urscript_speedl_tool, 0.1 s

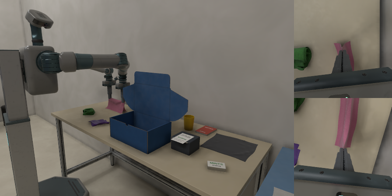R -211 422 1690, 0 100 1, 72 -1 69, 2. L -359 422 1843, 0 100 0, 72 0 70, 2. Base. Camera 528, 0 23 97, 100 0 0

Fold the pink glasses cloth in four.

speedl(in_tool([0.055, 0.042, -0.064, -0.01, 0.00, 0.08]), a=5) # right
rq_move(255) # right
speedl(in_tool([0.052, 0.058, -0.063, -0.01, -0.02, 0.09]), a=5) # left
rq_move(255) # left
set_base([0.000, 0.000, 0.00])
